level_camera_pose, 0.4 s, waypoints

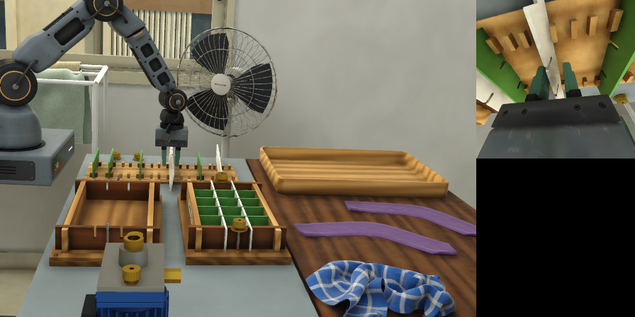R -170 516 1763, 0 100 0, -99 0 -12, 27. Base. Camera 563, 2 27 96, 100 -7 0
R458629691500600500401500488027 B500500500

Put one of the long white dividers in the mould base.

R458631691500600500401500488000 B500500499
